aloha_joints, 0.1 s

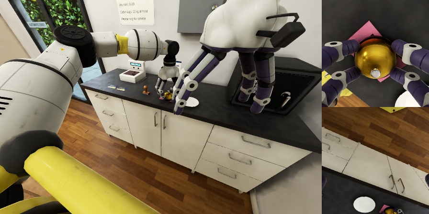R joints 131 16 -88 98 131 -97 -32, 467 0 1218, 0 0 -100, -45 89 0, 202, tips 29 -117 235, 29 116 235, -29 116 235, -29 -116 235. L joints 115 26 -119 69 -63 83 -4, 855 295 955, 0 0 -100, 77 -64 0, 57, tips 30 41 234, 29 -41 234, -29 -42 234, -29 42 234. Torso joints 532. Camera 149 36 1410, 72 33 -61, 42 -91 0
[2.011, 0.446, -2.075, 1.210, -1.095, 1.445, -0.067, 0.28, 0.030, 0.041, 0.234, 0.029, -0.041, 0.234, -0.029, -0.042, 0.234, -0.029, 0.042, 0.234, 2.285, 0.280, -1.541, 1.708, 2.284, -1.685, -0.552, 1.00, 0.029, -0.117, 0.235, 0.029, 0.116, 0.235, -0.029, 0.116, 0.235, -0.029, -0.116, 0.235, 0.532]

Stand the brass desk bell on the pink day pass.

[2.009, 0.446, -2.076, 1.212, -1.095, 1.444, -0.066, 0.32, 0.030, 0.046, 0.234, 0.029, -0.046, 0.234, -0.029, -0.047, 0.234, -0.029, 0.047, 0.234, 2.285, 0.280, -1.540, 1.708, 2.284, -1.685, -0.552, 1.00, 0.029, -0.117, 0.235, 0.029, 0.116, 0.235, -0.029, 0.116, 0.235, -0.029, -0.116, 0.235, 0.531]
